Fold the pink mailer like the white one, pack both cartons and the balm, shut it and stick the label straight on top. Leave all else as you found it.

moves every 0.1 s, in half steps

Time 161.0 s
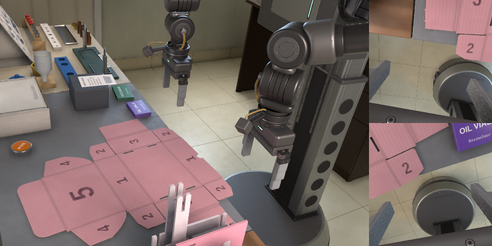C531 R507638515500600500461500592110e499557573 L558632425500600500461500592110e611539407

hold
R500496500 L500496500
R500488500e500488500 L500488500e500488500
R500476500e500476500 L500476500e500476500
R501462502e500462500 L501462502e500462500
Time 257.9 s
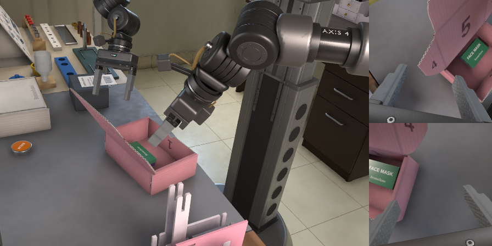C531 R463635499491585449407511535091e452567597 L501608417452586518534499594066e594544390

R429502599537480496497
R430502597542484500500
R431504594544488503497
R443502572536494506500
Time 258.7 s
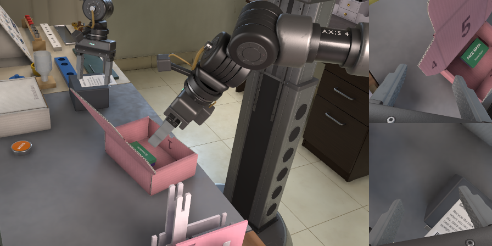C531 R446636523495598480403500525079e442554596 L501608417452586518534499594066e594544390

R501500497500500500497
hold
R500500500500500500497
hold
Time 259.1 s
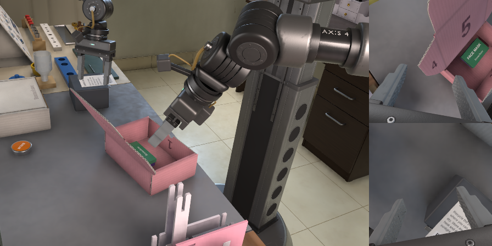C531 R446636523495598480403500525073e442554596 L501608417452586518534499594066e594544390

R500500500500500500497
B502500503
R500500500500500500497 B507500516
B516500535
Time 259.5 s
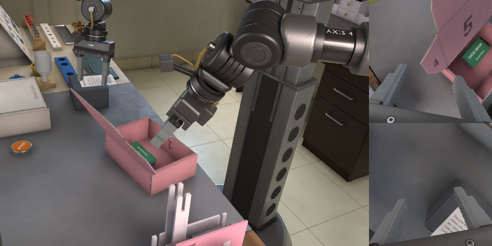C531 R445636519495598480403500523067e440554594 L503607415451586516531500595066e595544389

R500500496 L501502495 B522501550
R499500491 B524501553
B520501544
B512500526
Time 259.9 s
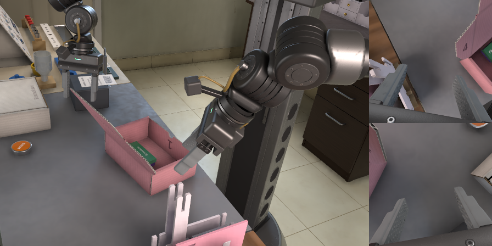C531 R442636493498598480400500509067e427554567 L514608398450586510518499598066e609544387

hold
R501498513 L500494512
hold
hold
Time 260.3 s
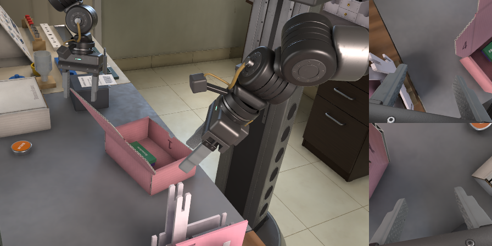C531 R442636494498598480400500509067e426554565 L515607399449586509517500598066e610544387

L499504494
hold
hold
hold
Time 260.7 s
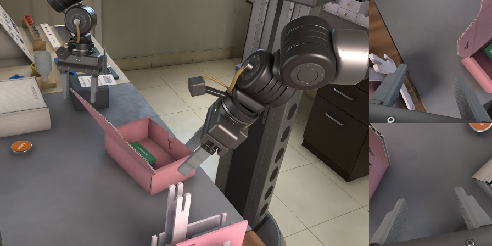C531 R442636493498598480400500509067e426554565 L514608398450586510517499598066e610544387

hold
hold
R494500494500500500505
R467502473
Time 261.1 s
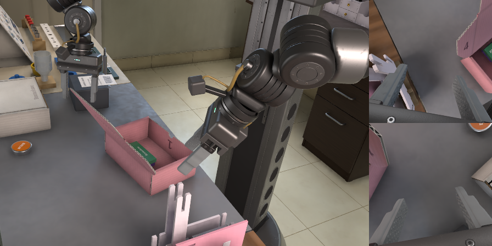C531 R442636493498598480400500509069e426554565 L514608398450586510518499598066e610544387

R436504450
R415508435
R410508429
R410508429
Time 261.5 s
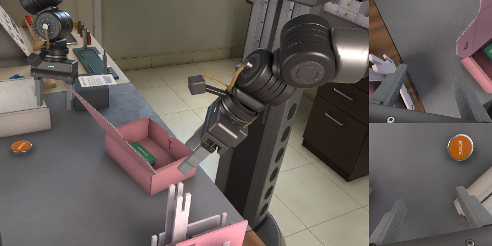C531 R426637481499598480400501509072e426554555 L514608399450586509517499598066e610544387

R412506429
R414508433
R422516438499498503500
R447550460
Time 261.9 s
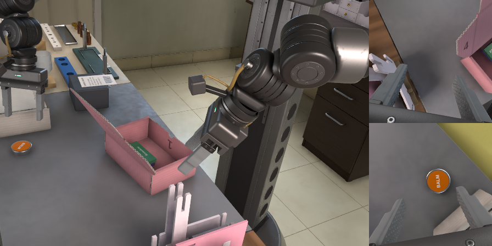C531 R410640468499598479400500508072e426552540 L514608399450586509517499598066e610544387

R477580481
R497570499
hold
hold
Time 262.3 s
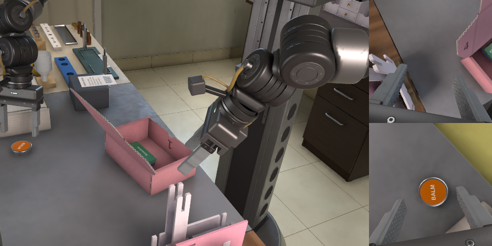C531 R409650467498598479400500508072e431556533 L514608398450586509518499598066e610544387

hold
hold
R498532501500500500497
R495560503
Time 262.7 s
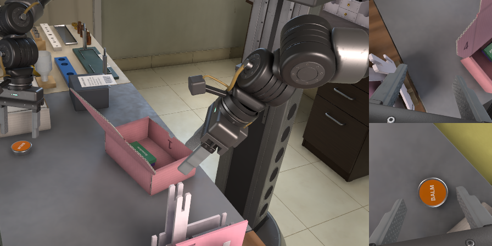C531 R408652467498598479400500508072e431557532 L514608399450586509517499598066e610544387

R498572504
R498558501500500500497
R500534500
hold
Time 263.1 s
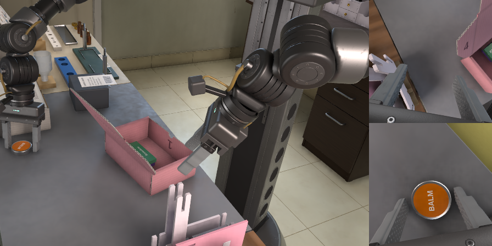C531 R408663467499598480400500507066e437561525 L514608398450586509517499598066e610544387

R498500501
R500500500500500500497
hold
R500500500500500500497
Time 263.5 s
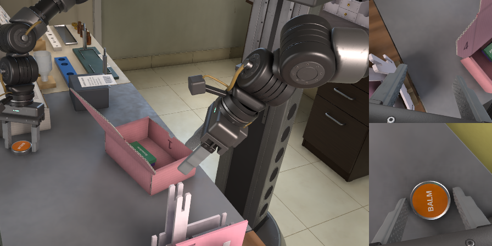C531 R408663467499598480400500507060e437561524 L514608399450586509517499598066e610544387

hold
R501500502500502500497
hold
R500500500500500500497
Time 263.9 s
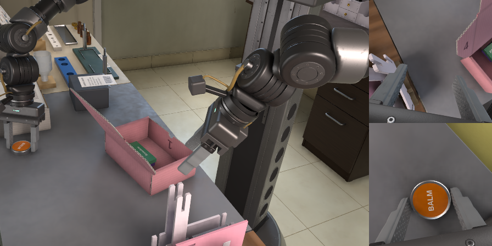C531 R408663468499598480400500508054e437561525 L514608399450586509517499598066e610544387

hold
R499498498500500500497
R500498500
R500498500500500500497
R501500502
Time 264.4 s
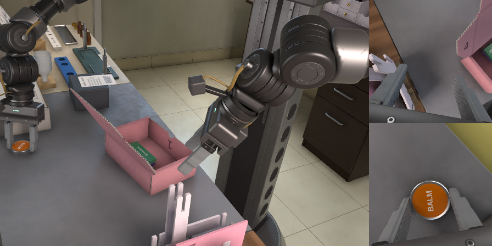C531 R408663467499598480400500508052e437561525 L514608399450586510517499598066e610544387

hold
hold
R502460499
R503420501e455466556
R502396503e448456565
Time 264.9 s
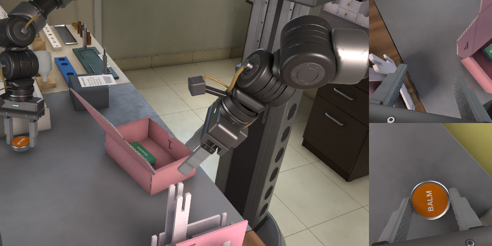C531 R408657467498598480400500508052e433559530 L514608398450586510518499598066e610544387

R508404509e459458556
R526418519
R546430533
R572450552
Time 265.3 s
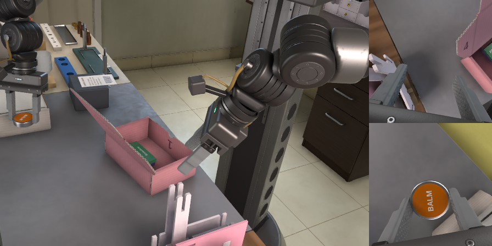C531 R411642470498598479400500508052e426553541 L514608399450586510518499598066e610544387

R588466563
R598482572
R599494573
R598500572
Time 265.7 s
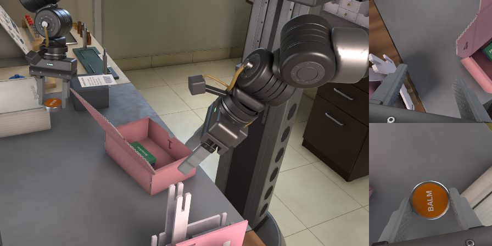C531 R427636481498598479400499508052e426554557 L514608399450586510518499598066e610544387

R592502566
R562500544
R529500520
hold
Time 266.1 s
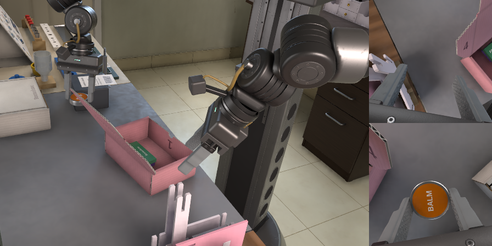C531 R442636492498598479400500508052e427556564 L514608399449586509518499598066e610544387

hold
hold
hold
B498500495
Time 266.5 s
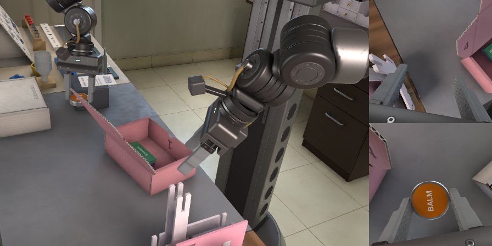C531 R442636492499598480400500508052e427556564 L514608398450586510517499598066e610544387

B491500481
B483501462
R501498506 L499496505 B477501446
R502498511e496492505 L499494510 B477501444
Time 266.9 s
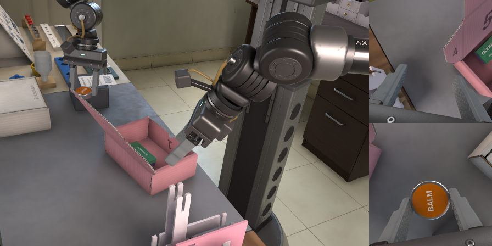C531 R443636507497598480401500516052e434556580 L507608407450586514526499597066e602544388

B480501454
B488501472
R499500491
R500500488 L503506489
